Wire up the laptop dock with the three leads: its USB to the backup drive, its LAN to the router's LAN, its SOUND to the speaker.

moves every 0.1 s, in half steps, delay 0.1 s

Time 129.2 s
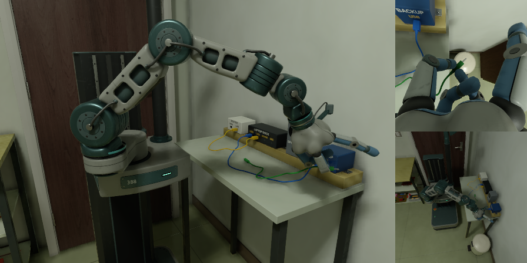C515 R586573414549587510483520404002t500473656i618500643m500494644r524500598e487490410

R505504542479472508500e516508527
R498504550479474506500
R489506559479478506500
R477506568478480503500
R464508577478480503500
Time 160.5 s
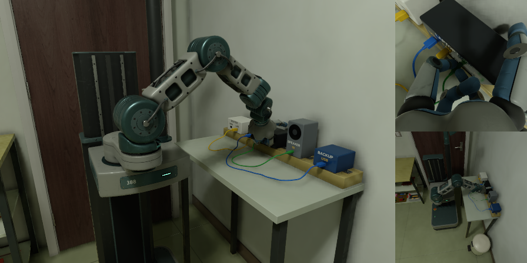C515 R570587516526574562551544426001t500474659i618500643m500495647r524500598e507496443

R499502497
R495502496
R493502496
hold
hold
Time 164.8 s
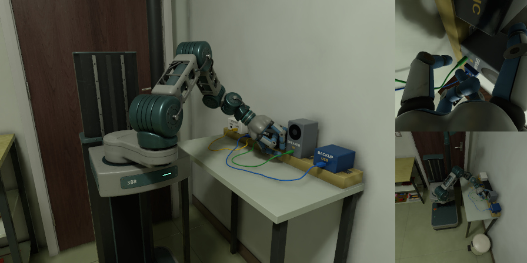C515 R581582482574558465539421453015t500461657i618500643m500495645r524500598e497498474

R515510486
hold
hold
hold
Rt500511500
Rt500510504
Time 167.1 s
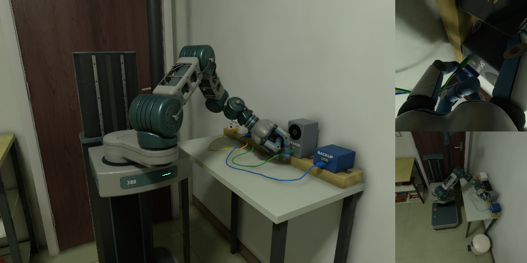C515 R584584480574557464539420455000t500482660i618500643m500496646r524500598e500501475

Rt500529483
R516494509m500490494
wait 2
R512494508
R509494505
R503496503
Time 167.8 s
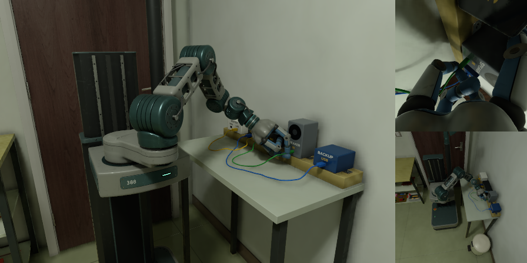C515 R584584480574557464539420455000t500482660i618500643m500496645r524500598e500501475

R497496501
R496496499
R494496498
hold
hold
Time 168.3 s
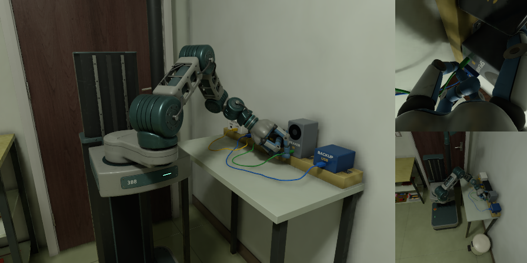C515 R584584480575556465538420454000t500483660i618500643m500496646r524500598e500501475

R497498497
hold
Rt500495499m500498498
Rt500489497m500496497
Rt500489497m500495496
R496498501t500489496m500495497
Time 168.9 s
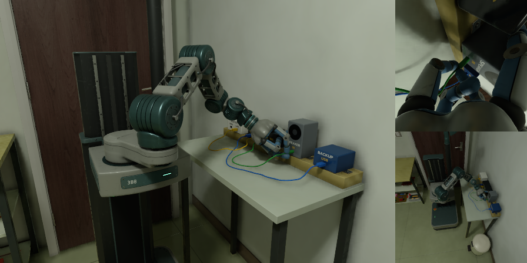C515 R584584479575556465538420454000t500475658i618500643m500495645r524500598e499500474

Rt500483499m500496498
Rt500487502m500498500
Rt500493503m500500501
Rt500500502m500503502
Rm500505503
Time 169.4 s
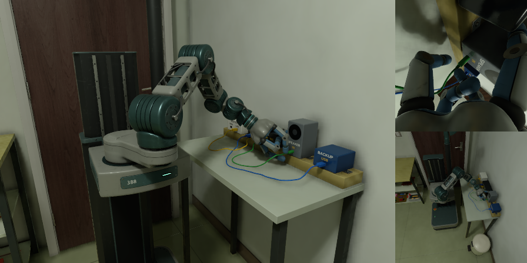C515 R583584480575556465538420454015t500459658i618500643m500493644r524500598e499500474

Rm500506503
Rm500505502
Rt500501500m500500499
Rt500502499m500498498
Rt500503499m500497498
R492496506
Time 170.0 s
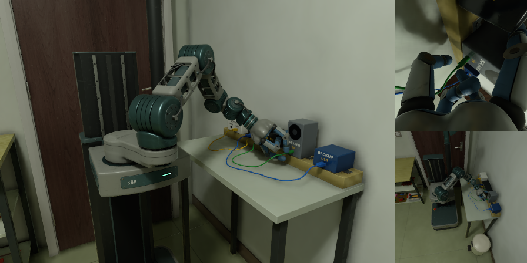C515 R583584480575556465538420454016t500462658i618500643m500496645r524500598e499500474

R484488511
R471472511503498503500
R462454506506498506500
R461438491513498513500
R463432479519496519500
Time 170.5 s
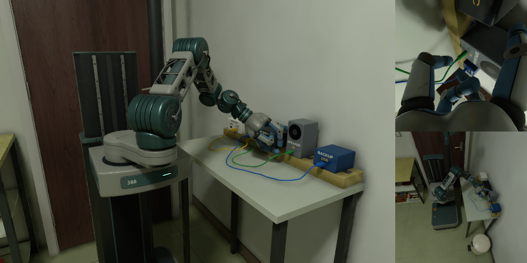C515 R577577482574559468541423452013t500463658i618500643m500495645r524500598e495495472

R465438467522494524500
R463452467523492527500
R463472473524490529500
R459488476524490529500
R459500478522490528500
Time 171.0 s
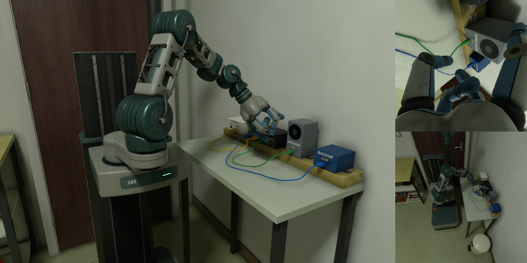C515 R567565475560579486560444442013t500463658i618500643m500495645r524500598e484479448

R456506479522488528500
R459506478523490527500
R463500477522490524500
R473498480516492520500
R482496485512496515500
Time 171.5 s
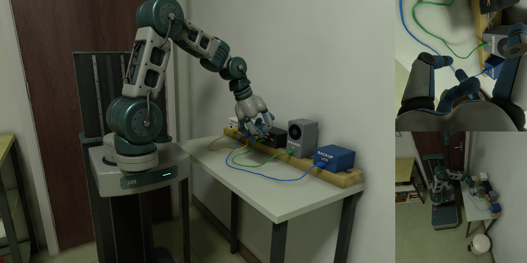C515 R555566470540591508575472441013t500463658i618500643m500495645r524500598e475474430

hold
hold
R500500500
hold
Rt500491500i469500515m500519508r488500525
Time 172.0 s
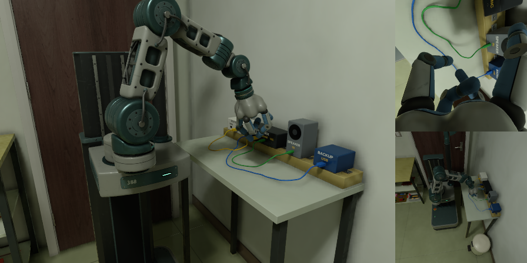C515 R554566469537592511576476440013t500463658i618500643m500495645r524500598e474474428

R495498496503498503500t500479500i441500515m500561513r441500557
R489494494508496509500t500469500i458500511m500571511r416500556
R479488487512494515500t500464500i490500502m500566505r409500535
R472484482515492520500t500464499i520500499m500548500r428500510
R468482481518490523500t500477499m500531498r459500500
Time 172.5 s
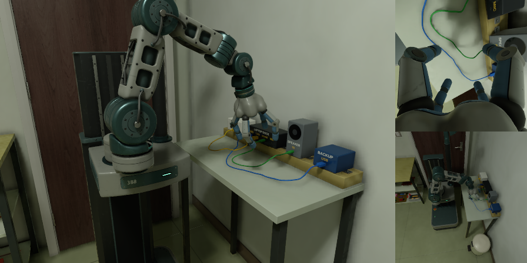C515 R550564467530594517580485442125t500425659i576500658m500568659r441500660e473473426

R467482479522488524500t500488499m500519498r476500497
R465482478521488526500
R465482478521490526500
R466482480519490525500m500501500
R468486481518490523500
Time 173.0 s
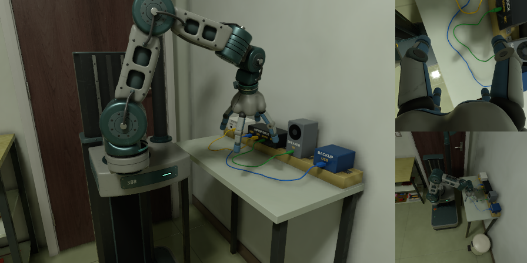C515 R540559462505593537585515450160t500406657i593500657m500594657r407500658e475474418

R475490485515490518500
R484492491511494512500
R493496496506498508500
hold
hold
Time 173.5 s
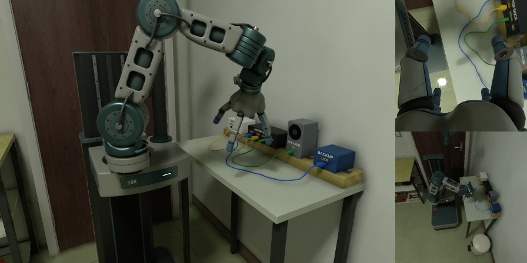C515 R536557460494589544586527456160t500406657i593500657m500594657r407500658e478475415

hold
hold
hold
hold
hold
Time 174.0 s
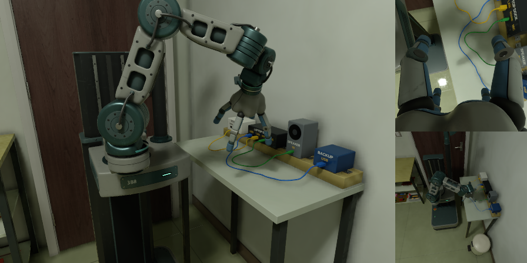C515 R536557460494589544585527456160t500406657i593500657m500594657r407500658e479475415

hold
hold
hold
hold
hold
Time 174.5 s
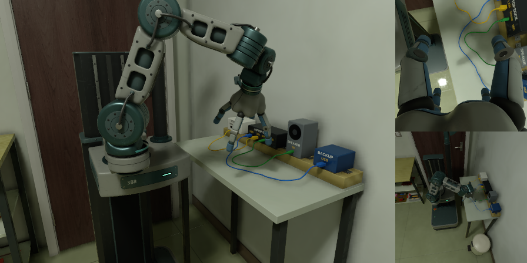C515 R536557460494589544585527456160t500406657i593500657m500594657r407500658e479475415

done
